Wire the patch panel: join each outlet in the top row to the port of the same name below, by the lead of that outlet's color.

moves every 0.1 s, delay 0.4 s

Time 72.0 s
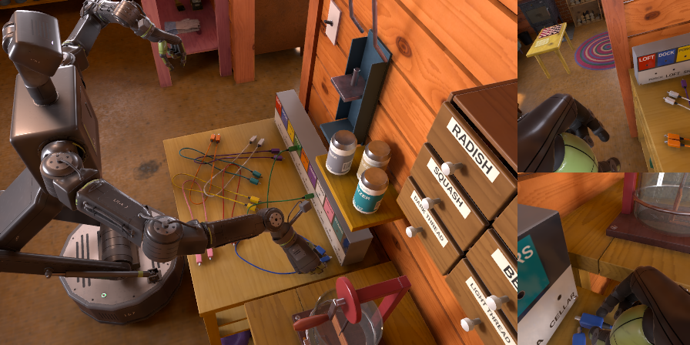C551 R550776390554581523539500408004t515533624i516558625m506544573r490540565l479539559e446716375 L432718545519593468414500449012t515473625i515435625m506456574r490460566l479461559e354704600

Rm500500497r500500497l500500498
Rm500500497l500500498
Rm500500497r500501497l500501498
R499498500
R499495500m500500497r499501498l500501498
R499492500
R497487499
R496484498m500501499r500502499l500501499
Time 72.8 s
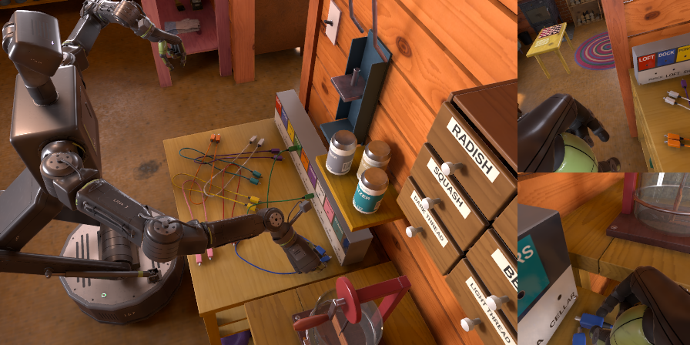C551 R550776390554581523539500408003t515533624i516558625m506544566r491540558l479540553e446716375 L432718545519593468414500449012t515473625i515435625m506456574r490460566l479461559e354704600

R494483497
R493486498
R496491498
hold
hold
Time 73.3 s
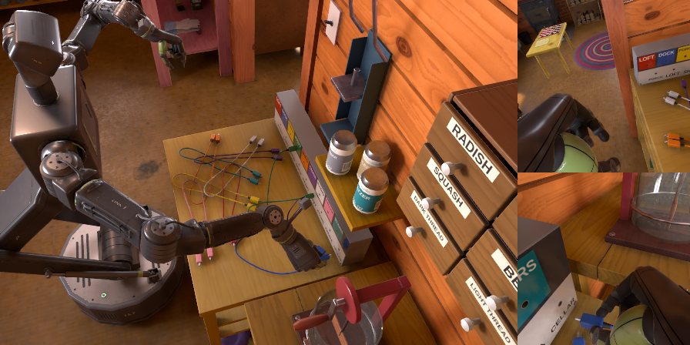C551 R549771390554581523539500408003t515533624i516558625m506545563r490541556l478541551e445714373 L432718545519593468414500449012t515473625i515435625m506456574r490460566l479461559e354704600

hold
R496494505501500501500t503517495i503483494l500500501
R494489509502501501500t504525490i505475488m500500501
R492485516504501502500t504528488i506473486
R490483522505501503500t504529488i506472486
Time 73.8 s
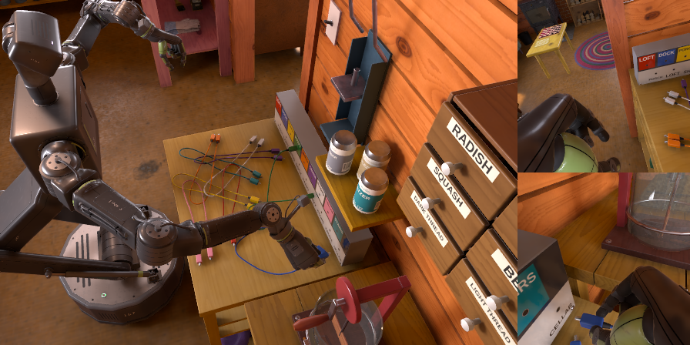C551 R548768389554581523539500408004t515533624i516558625m506545563r490543556l478542551e444713371 L432718545519593468414500449012t515473625i515435625m506456574r490460566l479461559e354704600

R488483530506502503500m500500499
R486485536508503503500
R484487539508503504500
R484490540508502504500
R484493541508502504500
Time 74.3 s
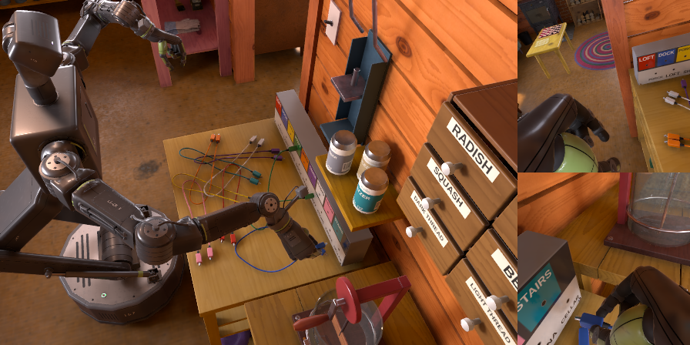C551 R545762396552581527537506407003t515534624i516557625m506545563r490543556l478542551e444710371 L432718545519593468414500449012t515473625i515435625m506456574r490460566l479461559e354704600

R484495541508502504500
R484497540508502503500
R485498540508502503500
R485500541508502504500e509498517
R486501541508502503500
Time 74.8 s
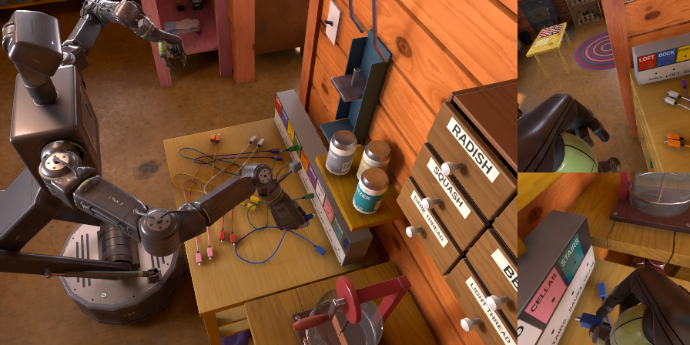C551 R537757418548580536532523408003t515534624i516557625m507545562r490543556l478542551e447708376 L432718545519593468414500449012t515473625i515435625m506456574r490460566l479461559e354704600

R487502541508502503500
R488505541508502503500
R490507541508502503500
R492510541508502503500
R496512535508502502500
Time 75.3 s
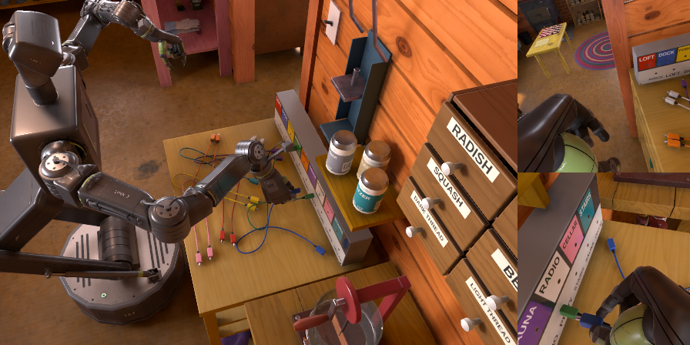C551 R529756441545576546526538411003t515534624i516557625m507545562r490543556l478542551e451708384 L432718546519593468414500449012t515473625i515435625m506456574r490460566l479461559e354705600

R499512528507501502500
R501511520505501501500
R502509515503501501500
R502507510
R502505506502500500500
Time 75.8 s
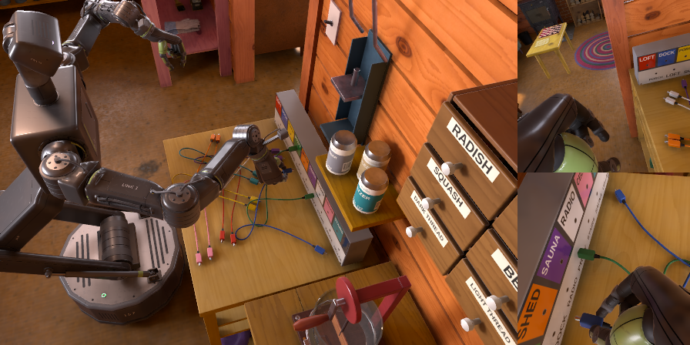C551 R524761463544571555520552417003t515534624i516557625m507545562r490543556l478542551e455712397 L432718546519593468414500449012t515473625i515435625m506456574r490460566l479461559e354705600

R501502502
R500500500
hold
R499499499
hold
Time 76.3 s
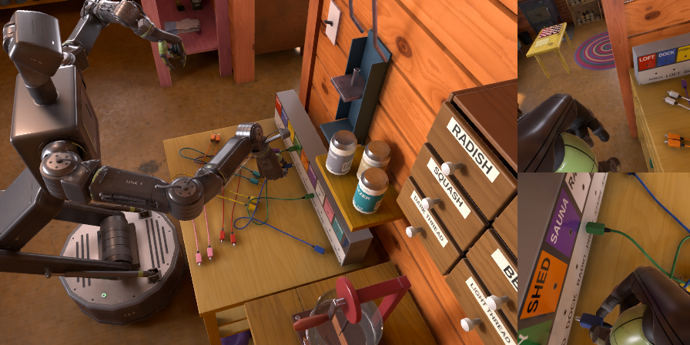C551 R526766472543569559518557420003t515534624i516557625m507545562r490543556l478542551e456715403 L432718546519593468414500449012t515473625i515435625m506456574r490460566l479461559e354705600

R503499498
R507499497500500499500
R507499498
R505499500
R504499501
R503499501
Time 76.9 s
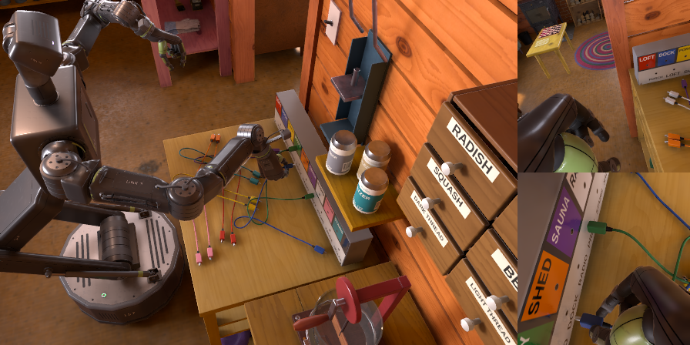C551 R527767472543568559518557420003t515534624i516557625m507545562r490543556l478542551e456715404 L432718546519593468414500449012t515473625i515435625m506456574r490460566l479461559e354705600

R502499500
R502499500
R503499500
R503498500
hold
